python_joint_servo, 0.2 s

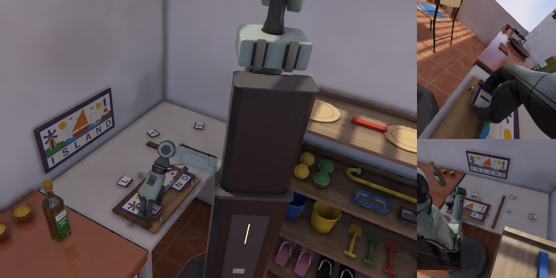R joints -80 -8 112 34 -90 -67, 22 358 54, 1 0 -100, -87 48 0, 51, tips 20 20 149, 30 91 150, 8 91 150, -14 52 67. Torso joints 715. Base. Camera -954 224 1145, 81 -6 -59, -1 -100 8
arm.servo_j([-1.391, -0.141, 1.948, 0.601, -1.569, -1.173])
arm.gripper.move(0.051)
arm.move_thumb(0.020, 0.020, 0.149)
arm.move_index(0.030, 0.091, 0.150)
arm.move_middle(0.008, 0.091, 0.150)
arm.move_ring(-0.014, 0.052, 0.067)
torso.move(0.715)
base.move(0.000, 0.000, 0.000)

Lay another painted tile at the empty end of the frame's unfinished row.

arm.servo_j([-1.390, -0.140, 1.939, 0.609, -1.570, -1.180])
arm.gripper.move(0.037)
arm.move_thumb(0.021, 0.034, 0.147)
arm.move_index(0.030, 0.085, 0.149)
arm.move_middle(0.008, 0.084, 0.148)
